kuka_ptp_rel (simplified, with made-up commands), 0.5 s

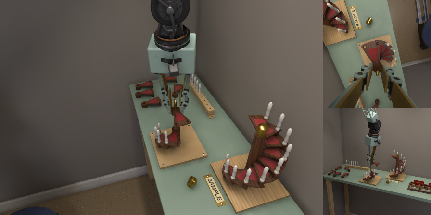R joints 8 46 95 12 37 97, 867 -70 192, 5 12 -99, -91 41 0, 27. Torso joints 270. Base. Camera 696 -617 652, 17 76 -63, 96 -27 -7

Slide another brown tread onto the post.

PTP_REL {A1 0.02, A2 4.00, A3 0.64, A4 1.73, A5 -4.54, A6 -2.09}
GRIP(0.0)
